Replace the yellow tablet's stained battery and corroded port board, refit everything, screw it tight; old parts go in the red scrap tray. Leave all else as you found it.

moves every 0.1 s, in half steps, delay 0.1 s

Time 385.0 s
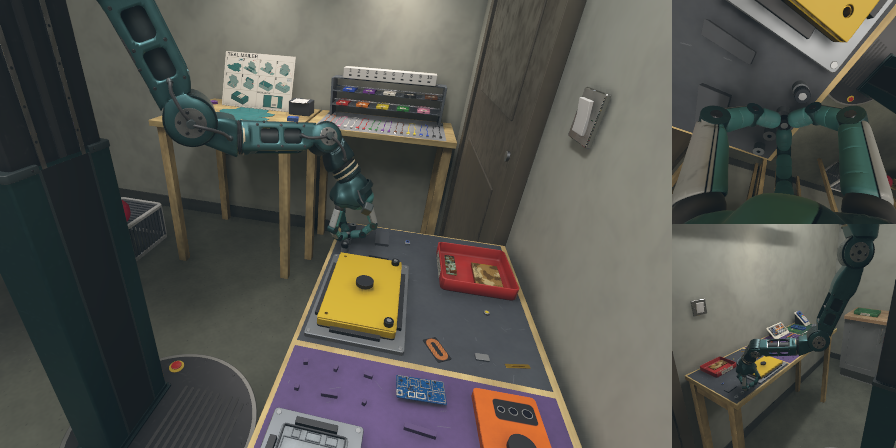C529 R513611440500600500402500520011t500487636i512507636m488507635e434544421

R495448448
R493470416
R491490398500498500500
R492500402
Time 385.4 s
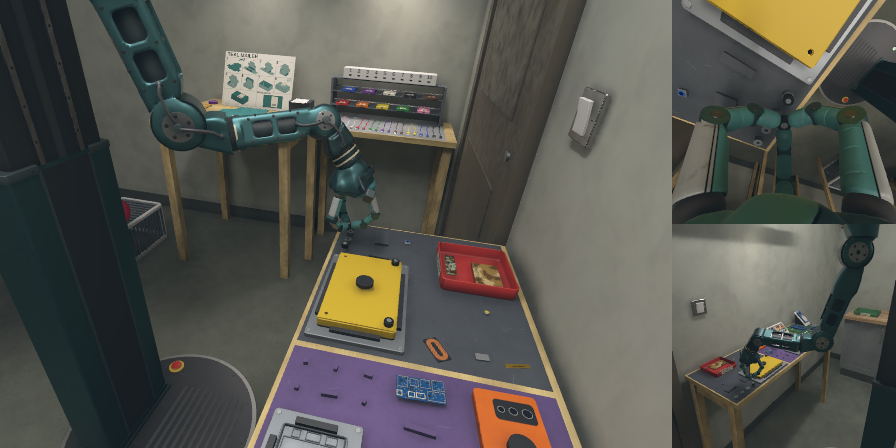C529 R512602428500600500402500520011t500487636i512507636m488507635e430545416

R493514428
R496526460
R499520484
hold
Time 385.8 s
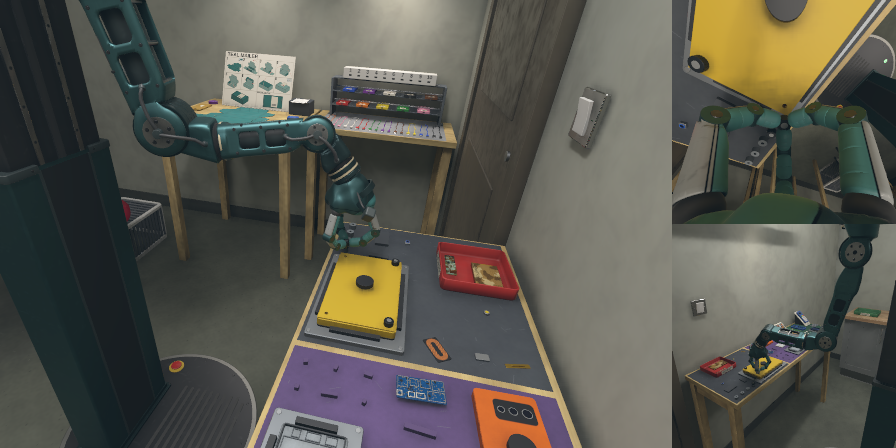C529 R511606414500600500402500519011t500487636i512507636m488507635e428546413

hold
hold
R502512500
R502522502
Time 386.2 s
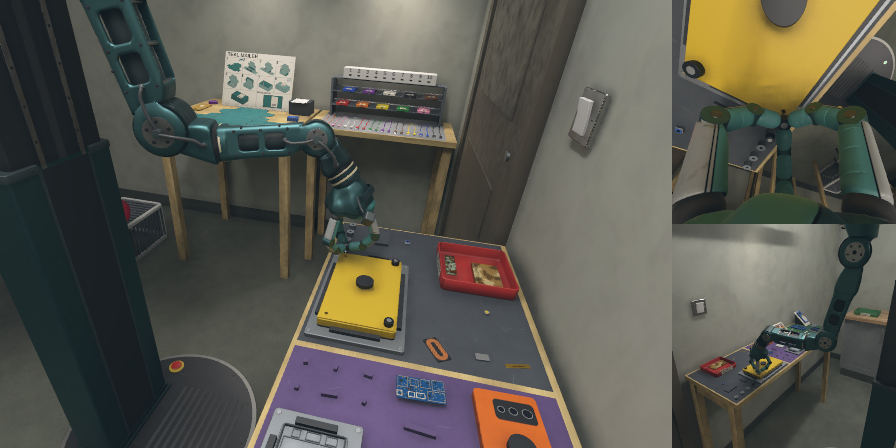C529 R511606414500600500402500519011t500487636i512507636m488507635e428546413

R502522502
R502516500
hold
R500502500
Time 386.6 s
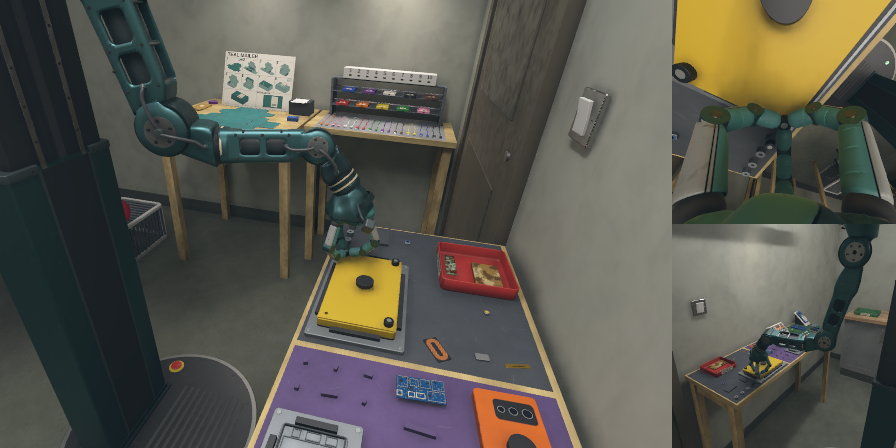C529 R511610414500600500402500519011t500487636i512507636m488507635e428546413

hold
hold
R500502500500522502500
R500502500500550500500
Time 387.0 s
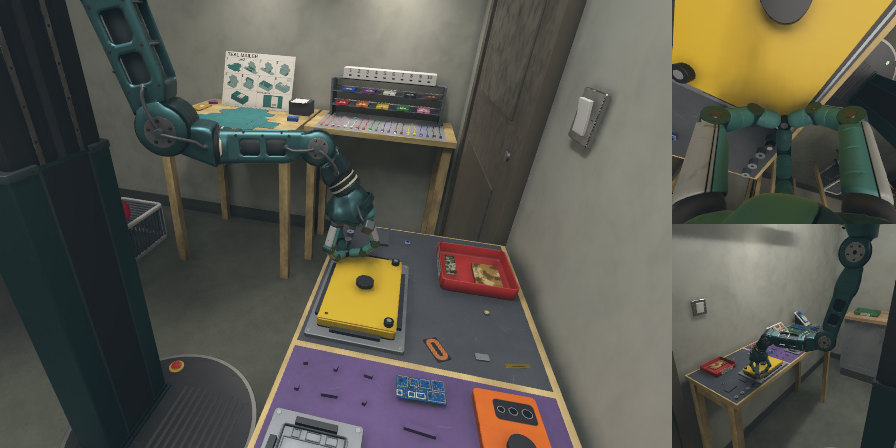C529 R511610414500600500403500524011t500487636i512507636m488507635e429545413

R500502500498578500500
R500502500500598500500
R500502500500610500500
R500502500500614500500
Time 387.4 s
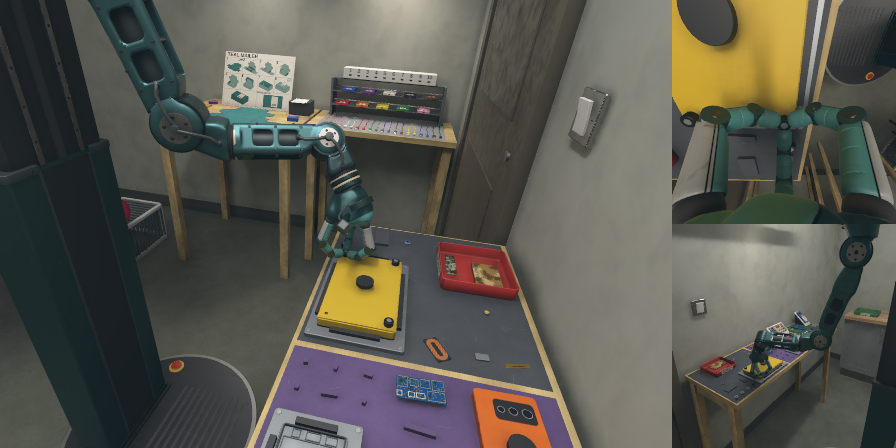C529 R511610414500600500446500584011t500487636i512507636m488507635e436543417

R500502500500614500500
R500502500500612500500
R500502500500612502500
R500502500500612502500
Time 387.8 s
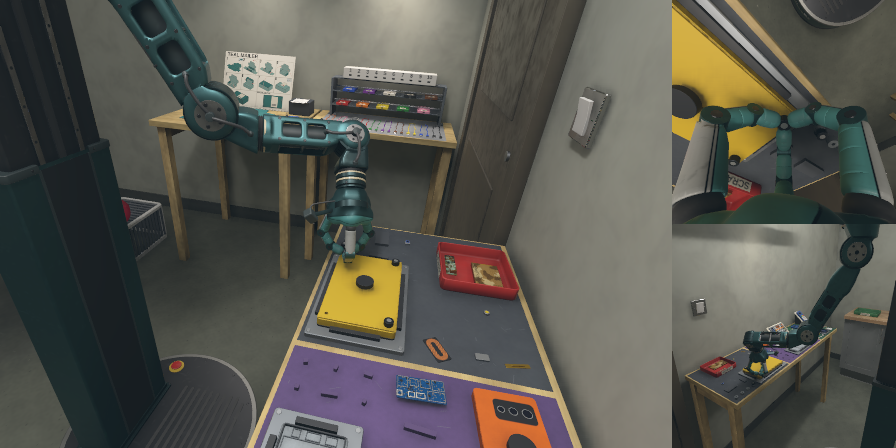C529 R511610414500600501514499599011t500487636i512507636m488507635e451537420

R500502500500612502500t500506497i491494493m509494493
R500502500500612500500
R500500500500612500500
R500500500500612500500
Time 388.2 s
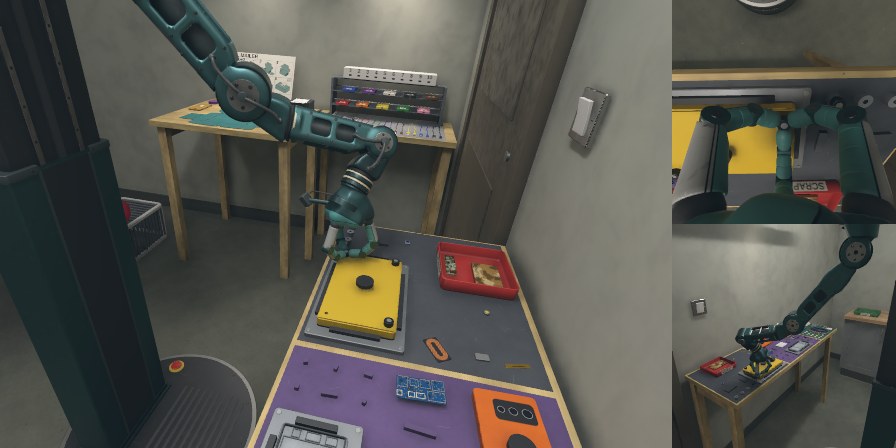C529 R511610414501600500581499558011t500487636i512507636m488507635e464528418

R502500500500612500500
R502500500500614500500
R502500500502612500500
R500500500502612500500
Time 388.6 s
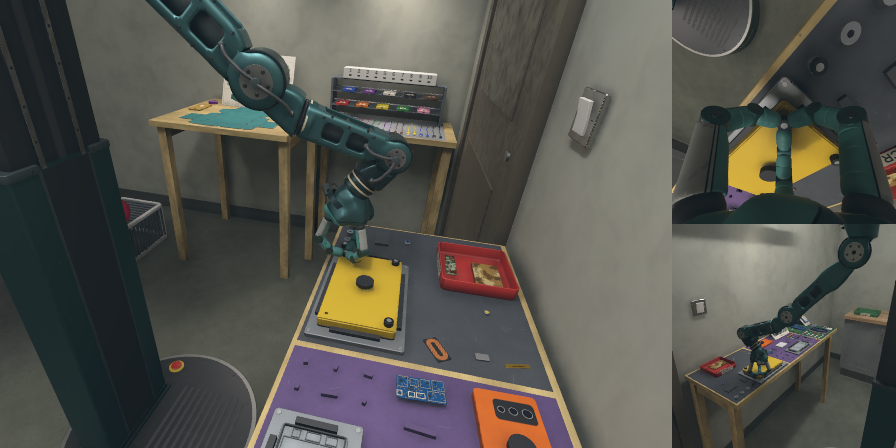C529 R511610414500600500598499482011t500487636i512507636m488507635e469524412

R500502500500612500500
R500502500500612500500
R500502500500612500500
R500502500502614498500i491493493m508494493
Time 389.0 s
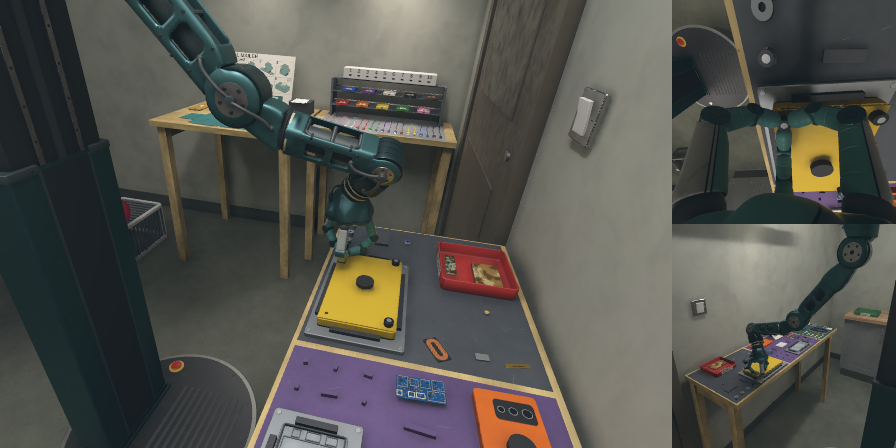C529 R511610414500600499546500411011t500487636i512507636m488507635e459532407

R500502498500612498500i491493493m508494493
R500500498500612500500i491493493m509494493
R500502500500612500500i491493493m508494493
R500502500500612498500i491493493m508494493
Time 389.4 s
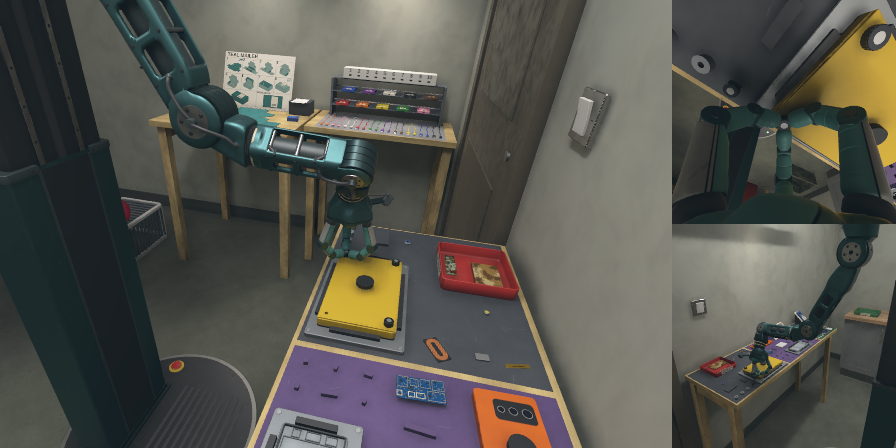C529 R511610414499600500477499403011t500487636i512507636m488507635e444541407

R498502500500612498500i491493493m509494493
R498502500500612498500i491493493m508494493
R500502500500608500500i491493493m508494493
R500500500498600498500i491493493m508494493
